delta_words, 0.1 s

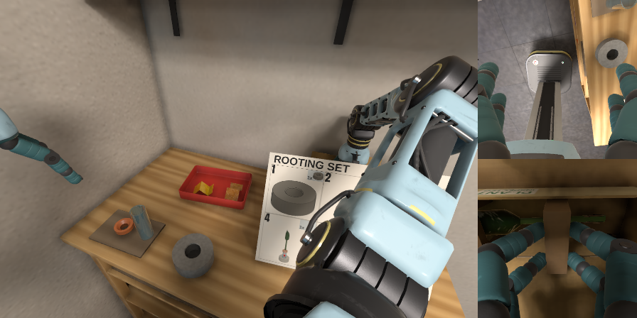R 354 476 562, 1 100 1, -92 0 39, 18, tips 19 -18 130, 19 17 131, -19 17 131, -19 -18 131. L -301 210 209, 0 100 0, 57 0 82, 112, tips 19 66 131, 19 -66 131, -19 -66 131, -19 66 131. Base. Head -55 35. Camera 581, 0 58 82, 100 0 0

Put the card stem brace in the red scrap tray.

R left 10 up 40 tipaway 0 close 14t500511496i500482493m500480492r500519493 L right 0 tipaway 0
